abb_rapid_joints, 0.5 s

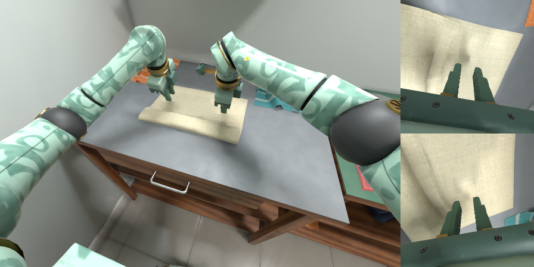R joints 104 -10 -86 50 -141 101 -61, 658 74 826, 28 0 -96, 96 1 28, 22. L joints 75 36 -39 88 95 -127 -16, 659 286 827, 29 0 -96, 96 -1 29, 22. Torso joints 163. Base. Head 18 50. Camera 224 24 1189, 61 20 -77, 31 -95 0
T_ROB_R: MoveAbsJ [103.9,-9.8,-85.6,50.4,-141.4,100.6,-60.7], vmax, fine, tool0;
T_ROB_R: g_MoveTo 22.2;
T_ROB_L: MoveAbsJ [74.7,35.8,-39.0,87.8,95.5,-127.0,-15.5], vmax, fine, tool0;
T_ROB_L: g_MoveTo 22.2;
Set_torso [163.4];
Set_base [0.0,0.0,0.0];
Set_head [18.1,50.0];

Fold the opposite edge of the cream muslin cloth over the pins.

T_ROB_R: MoveAbsJ [105.2,-9.6,-85.5,51.0,-141.5,100.6,-60.4], vmax, fine, tool0;
T_ROB_L: MoveAbsJ [76.0,35.7,-38.9,87.9,95.4,-127.2,-15.5], vmax, fine, tool0;
